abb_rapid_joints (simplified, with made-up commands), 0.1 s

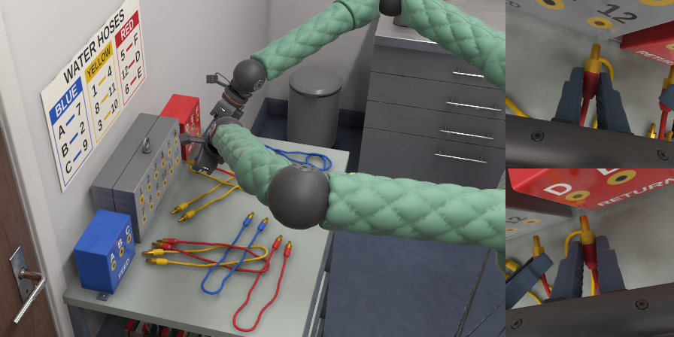R joints 98 46 -107 96 78 -44 66, 933 -207 83, 50 30 -81, -5 -93 -37, 15. L joints 102 17 -118 87 -106 37 -94, 936 -112 58, 49 -36 -80, -6 -92 38, 15. Torso joints 625. Base. Camera 501 1300 1238, 15 -76 -63, -98 -20 1
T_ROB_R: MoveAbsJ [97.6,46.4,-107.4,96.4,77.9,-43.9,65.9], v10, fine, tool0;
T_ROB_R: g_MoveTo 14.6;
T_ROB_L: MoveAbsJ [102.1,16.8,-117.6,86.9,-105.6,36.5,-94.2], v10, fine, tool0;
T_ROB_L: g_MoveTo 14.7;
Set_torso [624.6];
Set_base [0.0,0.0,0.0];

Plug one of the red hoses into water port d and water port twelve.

T_ROB_R: MoveAbsJ [97.3,46.2,-107.2,95.8,77.9,-43.5,65.5], v30, fine, tool0;
T_ROB_R: g_MoveTo 0.0;
T_ROB_L: MoveAbsJ [102.0,16.6,-117.5,86.1,-104.9,36.5,-95.1], v40, fine, tool0;
T_ROB_L: g_MoveTo 0.0;
Set_base [-0.1,0.0,0.0];
